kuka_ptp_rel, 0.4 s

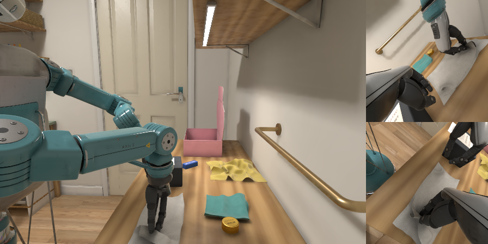R joints 74 9 -75 63 65 -83 -30, 529 -68 25, -7 -53 -85, 12 84 -53, 0, tips 15 38 125, 22 51 126, 4 50 126. L joints 64 42 -78 115 27 -69 62, 502 126 55, 4 -1 -100, -97 25 -4, 11, tips 15 -34 124, 21 -60 125, 4 -60 125. Torso joints 260. Base. Camera 637 -543 378, -7 98 -19, 100 7 0

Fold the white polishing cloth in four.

R: PTP_REL {A1 -0.05, A2 -0.13, A3 -0.08, A4 -0.20, A5 -0.06, A6 0.07, A7 -0.23}
R: SET_thumb({thumb_x -0.9, thumb_y -1.9, thumb_z 0.5})
R: SET_index({index_x -0.3, index_y 1.8, index_z 0.9})
R: SET_middle({middle_x 0.0, middle_y 1.6, middle_z 0.3})
L: GRIP(11.6)
